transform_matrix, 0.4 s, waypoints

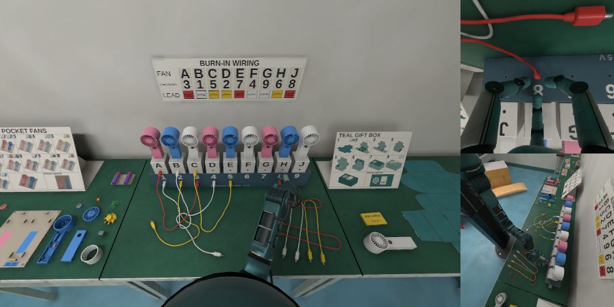R 588 -223 77, 83 -6 -56, 35 84 42, 30, tips 0 -23 152, 20 11 152, -21 12 153. Base. Head 0 46. Camera 111 0 757, 70 0 -72, 0 -100 0
matrix: -0.442 0.346 0.827 0.588 0.539 0.840 -0.064 -0.223 -0.717 0.417 -0.558 0.077; gripper: 0.030; thumb: 0.000 -0.023 0.152; index: 0.020 0.011 0.152; middle: -0.021 0.012 0.153
base: 0.000 0.000 0.000
head: 0.001 0.798

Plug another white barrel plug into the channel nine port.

matrix: -0.742 0.291 0.604 0.546 0.395 0.918 0.042 -0.229 -0.542 0.270 -0.796 0.075; gripper: 0.029; thumb: 0.000 -0.022 0.152; middle: -0.020 0.011 0.153
